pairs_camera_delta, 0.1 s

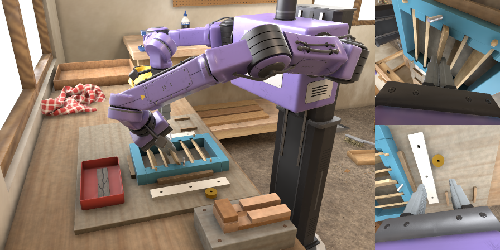R -77 -40 1060, 1 91 42, -28 -40 87, 49. L -51 65 914, 45 51 73, -79 62 5, 6. Base. Camera 1309, -1 -91 -42

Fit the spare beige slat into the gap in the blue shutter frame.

R: position x=+0 y=+0 z=+0 | L: position x=+3 y=+4 z=+3 rotation rx=-0.7 ry=-0.1 rz=+0.2 grip=-6
